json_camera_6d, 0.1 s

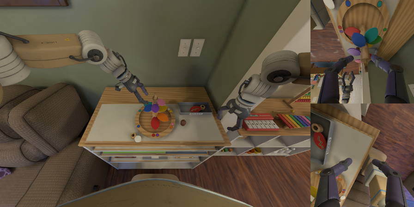R 351 96 525, 0 66 75, 36 70 -62, 50, tips 0 -34 146, 0 33 147. L -47 -32 542, 51 53 68, -8 -76 65, 43, tips 0 30 146, 0 -30 146. Base. Head 0 49. Camera 635, 0 -66 -75
{"right": {"position": [0.351, 0.096, 0.525], "rotation": [0.932, -0.272, 0.238, 0.361, 0.701, -0.615], "gripper": 0.050, "thumb": [0.000, -0.034, 0.146], "index": [0.000, 0.033, 0.147]}, "left": {"position": [-0.047, -0.032, 0.542], "rotation": [-0.854, 0.385, 0.351, -0.076, -0.758, 0.647], "gripper": 0.043, "thumb": [0.000, 0.030, 0.146], "index": [0.000, -0.030, 0.146]}, "base": [0.000, 0.000, 0.000], "head": [0.001, 0.849]}

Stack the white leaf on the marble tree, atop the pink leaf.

{"right": {"position": [0.351, 0.096, 0.525], "rotation": [0.932, -0.272, 0.238, 0.361, 0.701, -0.615], "gripper": 0.050, "thumb": [0.000, -0.033, 0.146], "index": [0.000, 0.033, 0.147]}, "left": {"position": [-0.082, 0.019, 0.552], "rotation": [-0.853, 0.416, 0.316, -0.124, -0.748, 0.652], "gripper": 0.043, "thumb": [0.000, 0.030, 0.146], "index": [0.000, -0.030, 0.146]}, "base": [0.000, 0.000, 0.000], "head": [0.002, 0.848]}
